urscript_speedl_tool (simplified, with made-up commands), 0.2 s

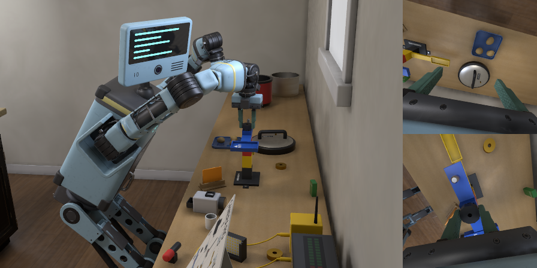R 161 559 1677, 0 100 0, 95 0 -31, 37. L 83 483 2014, 21 98 -4, 16 1 99, 110. Base. Camera 792, -1 33 94, 100 3 0

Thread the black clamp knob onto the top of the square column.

right: speedl(in_tool([0.000, 0.000, 0.000, 0.00, 0.00, 0.03]), a=5)
right: rq_move(133)
left: speedl(in_tool([0.000, 0.000, 0.000, 0.00, 0.00, 0.00]), a=5)
left: rq_move(0)
set_base([0.000, 0.000, 0.00])
